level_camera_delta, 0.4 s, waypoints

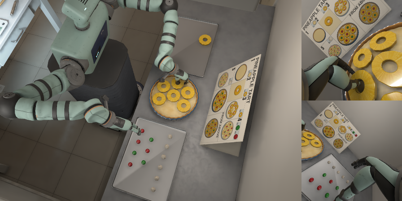R -193 1024 306, 0 100 0, 95 0 -32, 81, tips 13 -10 103, 20 89 104, 5 90 105. L 54 1256 626, 0 100 0, -98 0 19, 8, tips 14 -24 104, 14 -52 105, 6 -37 53. Base. Camera 1293, -9 92 39, 100 9 0

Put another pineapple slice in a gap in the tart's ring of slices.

R500500500t500500500i500500500m500500500 L500503500500500500492t500491498i501509498m500500500 B500500500
